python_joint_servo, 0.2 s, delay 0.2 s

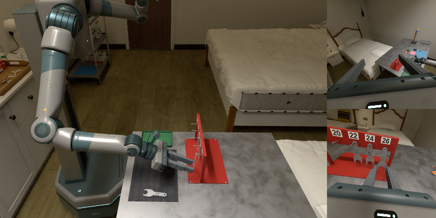R joints -19 37 16 95 -143 20 3, 544 -621 64, 89 -16 -43, -18 -98 0, 33. L joints 66 31 -28 133 -110 79 29, 554 33 610, 51 -78 -35, -83 -56 4, 128. Torso joints 850. Camera 332 -1286 833, 12 81 -57, 99 -15 0
right.servo_j([-0.340, 0.649, 0.271, 1.660, -2.498, 0.342, 0.054])
right.gripper.move(0.033)
left.servo_j([1.155, 0.545, -0.481, 2.322, -1.913, 1.387, 0.509])
left.gripper.move(0.128)
torso.move(0.850)

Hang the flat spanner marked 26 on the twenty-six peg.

right.servo_j([-0.299, 0.657, 0.247, 1.624, -2.492, 0.341, 0.048])
right.gripper.move(0.000)
